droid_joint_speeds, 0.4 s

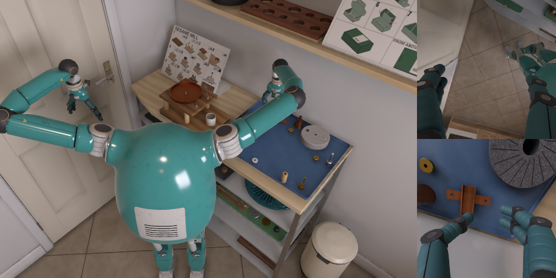R joints 92 81 -93 71 -72 79 112, 506 -489 89, 0 1 -100, 26 97 1, 41, tips 0 -29 145, 12 29 147, -12 28 147. L joints 80 121 -50 131 -57 94 -74, 251 378 239, 0 -1 -100, -35 -94 1, 126, tips 0 75 145, 12 -74 147, -12 -74 147. Torso joints 481. Base. Camera -797 -186 1198, 69 2 -73, 2 -100 0

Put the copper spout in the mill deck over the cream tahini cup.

[-0.10, -0.03, -0.12, -0.30, 0.10, -0.11, 0.19, 0.67, 0.000, 0.000, 0.000, 0.000, 0.000, 0.000, 0.000, 0.000, 0.000, 0.00, 0.01, 0.00, 0.00, 0.00, 0.00, 0.00, 0.00, 0.000, 0.000, 0.000, 0.000, 0.000, 0.000, 0.000, 0.000, 0.000, -0.001, 0.000, 0.000, 0.000]
